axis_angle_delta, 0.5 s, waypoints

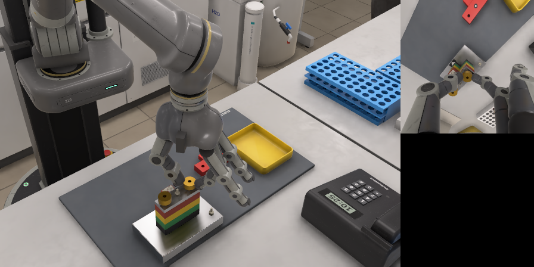R 698 26 131, 0 0 -100, 70 72 0, 17, tips 0 -21 175, 30 106 172, 0 20 177, -30 106 172. Base. Camera 1232 -297 769, -64 41 -65, 53 85 2

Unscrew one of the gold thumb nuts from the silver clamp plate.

position: 0.0 0.1 0.0; rotation: 0.00 -0.08 1.00 1.7; gripper: 2.6; thumb: 0.0 -0.5 0.0; index: 0.0 0.1 0.0; middle: 0.0 0.5 0.0; ring: 0.0 0.1 0.0
base: 0.0 0.0 0.0
